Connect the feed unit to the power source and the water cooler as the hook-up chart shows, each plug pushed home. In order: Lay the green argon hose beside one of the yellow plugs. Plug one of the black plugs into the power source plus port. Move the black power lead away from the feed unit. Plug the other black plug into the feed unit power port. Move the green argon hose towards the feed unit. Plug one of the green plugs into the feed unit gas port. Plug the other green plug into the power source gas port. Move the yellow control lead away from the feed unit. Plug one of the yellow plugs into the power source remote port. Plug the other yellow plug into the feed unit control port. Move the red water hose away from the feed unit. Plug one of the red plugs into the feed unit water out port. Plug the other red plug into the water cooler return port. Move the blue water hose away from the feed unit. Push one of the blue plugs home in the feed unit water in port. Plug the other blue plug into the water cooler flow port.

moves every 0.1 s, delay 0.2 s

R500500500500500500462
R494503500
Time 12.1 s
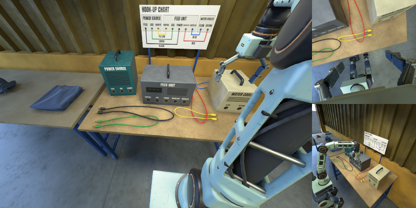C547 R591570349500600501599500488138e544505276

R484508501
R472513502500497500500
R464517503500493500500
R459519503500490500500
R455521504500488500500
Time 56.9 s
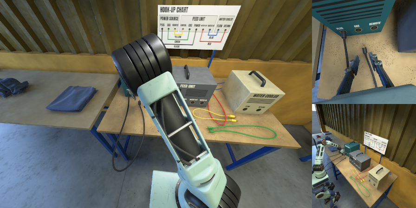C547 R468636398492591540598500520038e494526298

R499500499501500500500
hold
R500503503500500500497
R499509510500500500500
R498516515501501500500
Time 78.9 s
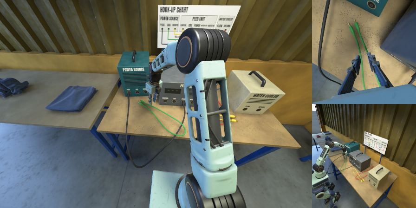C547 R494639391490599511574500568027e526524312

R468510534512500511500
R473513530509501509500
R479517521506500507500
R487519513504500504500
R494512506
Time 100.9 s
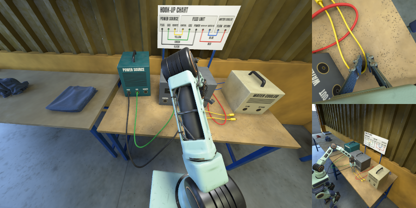C547 R584660371524597491463500407014e519540325

hold
hold
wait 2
R501489500
R501477500
R502466500
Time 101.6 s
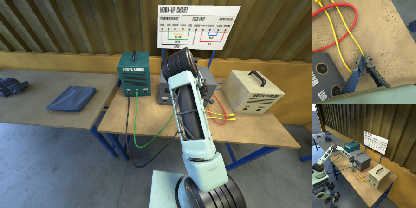C547 R583660370524597490463500407005e519540325

R504461500
R507458499
R510457498
R512456498
R513457497
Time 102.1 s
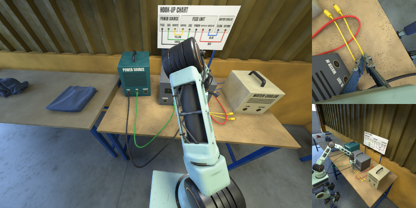C547 R585643370524597491463500407005e519532318

R514458496
R515457496500499500500
R515457496500496500500
R514457497499492500500
R513457497499488500500
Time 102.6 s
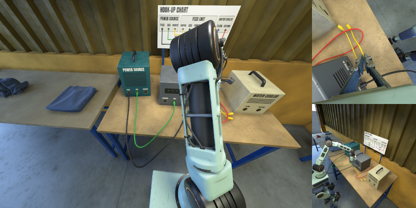C547 R593619367524597491464500407005e523523310

R512458496500485500500
R511458496500483500500
R510460496500482500500
R509463497499482500500
R508463497500481499500
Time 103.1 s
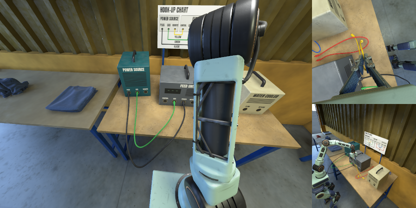C547 R599596365525597497487500401005e529514299

R507463497500482500500
R507463497500482500500
R506463498500482500500
R506461497500482500500
R507459496500483500500
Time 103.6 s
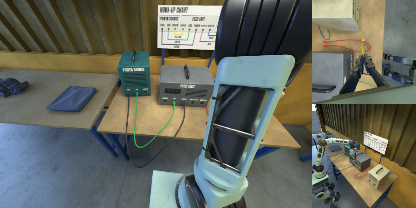C547 R604575363525597506522500402005e534509289

R507459497500484500500
R506464498500487500500
R506468498500490500500
R505474499500494500500e504505510
R504480499e503505510
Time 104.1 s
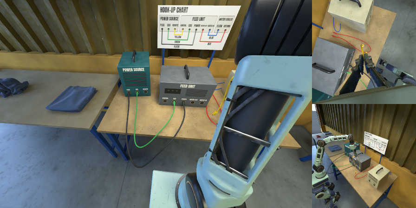C547 R607554361522597513550501414005e539507285

R501489500e503502505
hold
hold
R500500500500499500500
hold
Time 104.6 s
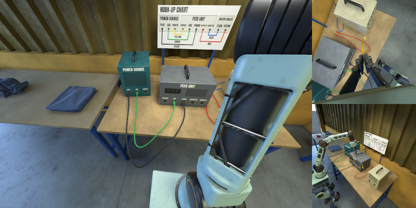C547 R609545361521597514555500416005e541509288

hold
hold
hold
hold
hold
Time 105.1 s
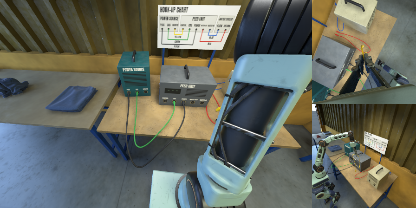C547 R609545361521597515556500417005e541509288

hold
hold
hold
hold
hold
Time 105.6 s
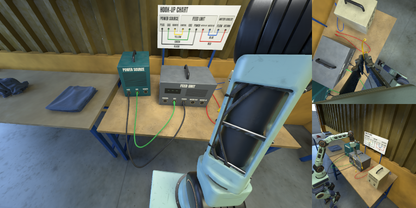C547 R609545361521597515556500417005e541509288

hold
hold
hold
hold
hold
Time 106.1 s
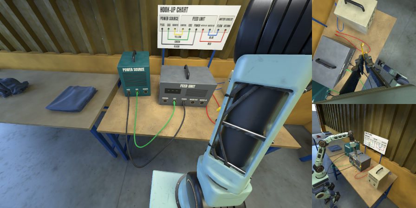C547 R609545361521597515556500417005e541509288

hold
hold
hold
hold
hold
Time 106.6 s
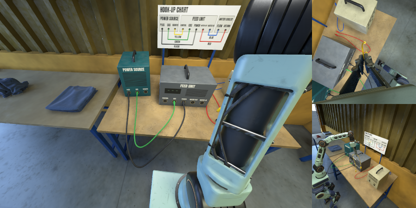C547 R609545361521597515556500417005e541509288

hold
hold
hold
hold
hold
